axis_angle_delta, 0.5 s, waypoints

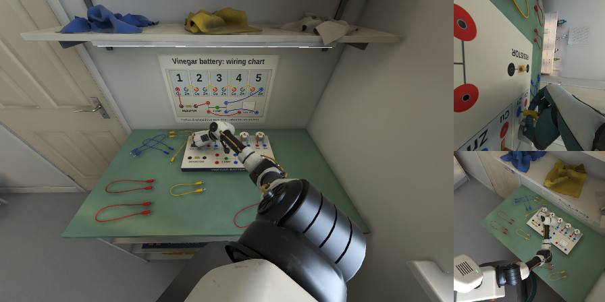R 588 -469 906, 70 -25 -67, 34 94 0, 1, tips 16 35 106, 18 57 108, 6 45 63, -10 43 56, -22 42 51. Base. Head -50 45. Camera 49 -68 1503, 44 -54 -71, -77 -64 1

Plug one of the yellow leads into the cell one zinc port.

position: -0.2 -0.2 -0.8; rotation: -0.39 0.92 0.06 0.1; gripper: 0.0; thumb: 0.5 2.2 -1.4; index: 0.5 -2.2 -1.5; middle: 0.0 -0.1 0.1; ring: 0.0 0.0 0.0; little: 0.1 -0.1 0.1
